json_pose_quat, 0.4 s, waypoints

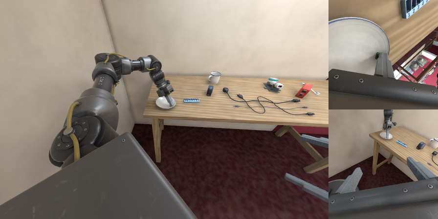R 448 -68 215, 6 92 -38, 93 9 36, 110. L 520 467 24, 11 -59 -80, 14 -79 60, 0. Camera 105 63 493, 49 56 -67, 76 -66 0
{"right": {"position": [0.448, -0.068, 0.215], "rotation": [0.292, -0.480, -0.678, -0.475], "gripper": 0.110}, "left": {"position": [0.520, 0.467, 0.024], "rotation": [0.314, 0.945, 0.085, 0.028], "gripper": 0.000}}

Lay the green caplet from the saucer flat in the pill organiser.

{"left": {"position": [0.515, 0.491, 0.025]}}
